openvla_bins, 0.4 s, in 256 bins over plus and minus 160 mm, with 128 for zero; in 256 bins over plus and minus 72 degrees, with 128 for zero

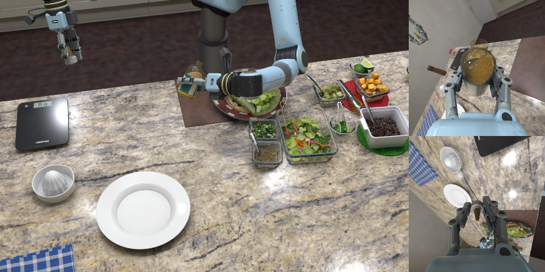R -386 -222 1538, 17 89 42, 16 -44 88, 26. L -55 -164 1616, -80 -9 59, 59 10 80, 49. Camera 2192, 0 -68 -74

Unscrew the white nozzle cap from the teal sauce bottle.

128 128 128 128 128 128 1 188 115 173 120 132 147 108
